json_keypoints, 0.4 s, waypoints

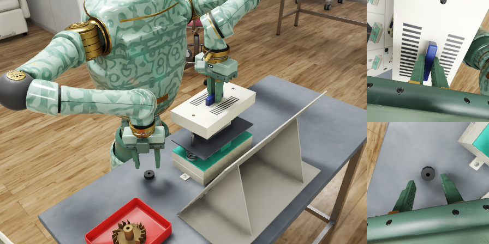R 403 -282 857, 0 1 -100, 72 70 0, 48. L 481 -79 1025, 0 0 -100, -100 -5 0, 13. Base. Camera 1017 -725 1536, -59 57 -58, 71 70 -3
{"right": {"points": [402.7, -282.6, 976.9, 378.2, -305.7, 856.7, 427.2, -257.9, 857.1]}, "left": {"points": [481.4, -78.5, 1145.2, 464.7, -79.5, 1025.2, 498.2, -77.8, 1025.2]}, "base": [0.0, 0.0, 0.000]}

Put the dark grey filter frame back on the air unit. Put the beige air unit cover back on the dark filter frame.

{"right": {"points": [402.5, -282.4, 977.2, 378.1, -305.5, 857.0, 427.0, -257.7, 857.4]}, "left": {"points": [483.6, -80.3, 1107.2, 474.0, -81.2, 987.2, 494.0, -81.3, 987.3]}}
